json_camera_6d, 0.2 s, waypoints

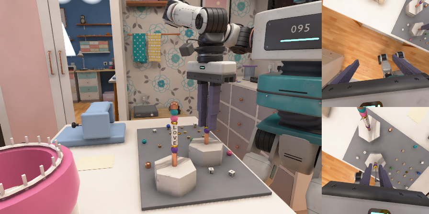R 126 46 540, 2 97 25, -50 -21 84, 25. L 402 -78 309, 2 97 25, -63 -18 76, 128. Base. Camera 1078, -2 -97 -25
{"right": {"position": [0.126, 0.046, 0.540], "rotation": [-0.864, 0.143, -0.483, -0.504, -0.209, 0.838], "gripper": 0.025}, "left": {"position": [0.402, -0.078, 0.309], "rotation": [-0.780, 0.175, -0.601, -0.626, -0.182, 0.759], "gripper": 0.128}, "base": [0.000, 0.000, 0.000]}

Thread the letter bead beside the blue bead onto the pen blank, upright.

{"right": {"position": [0.104, 0.045, 0.530], "rotation": [-0.864, 0.142, -0.484, -0.504, -0.208, 0.838], "gripper": 0.025}, "left": {"position": [0.402, -0.078, 0.309], "rotation": [-0.780, 0.175, -0.601, -0.626, -0.183, 0.759], "gripper": 0.128}, "base": [0.000, 0.000, 0.000]}
